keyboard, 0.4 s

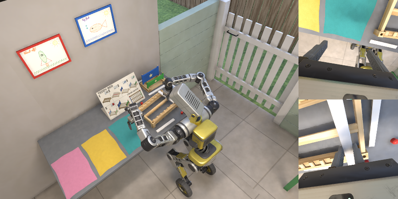R 77 1496 1331, 1 100 -1, 72 0 69, 25. L -200 1358 950, 0 100 0, 78 0 62, 110. Base. Camera 1606, -6 75 66, 100 7 0

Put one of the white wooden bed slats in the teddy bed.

R> a6 f15 s1 x6
